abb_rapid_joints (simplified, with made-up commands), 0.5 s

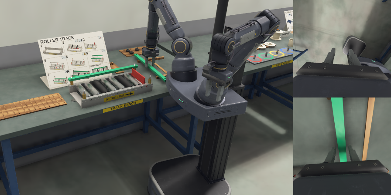R joints 39 24 -47 123 36 25 -26, 120 -507 35, 0 1 -100, -100 -8 0, 40. L joints -16 -15 -38 99 -27 85 -1, 267 446 332, 0 0 -100, 34 -94 0, 43. Torso joints 582. Base. Camera 1012 1426 981, -36 -79 -49, -92 38 6
T_ROB_R: MoveAbsJ [39.5,23.8,-46.7,122.5,35.6,24.5,-25.8], v10, fine, tool0;
T_ROB_R: g_MoveTo 40.3;
T_ROB_L: MoveAbsJ [-15.8,-14.8,-37.9,99.2,-27.4,85.3,-1.1], v10, fine, tool0;
T_ROB_L: g_MoveTo 43.2;
Set_torso [581.7];
Set_base [0.0,0.0,0.0];

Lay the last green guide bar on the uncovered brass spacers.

T_ROB_R: MoveAbsJ [41.2,24.8,-44.9,122.4,37.1,23.6,-27.1], v20, fine, tool0;
T_ROB_R: g_MoveTo 14.3;
Set_base [-0.1,-0.1,0.0];
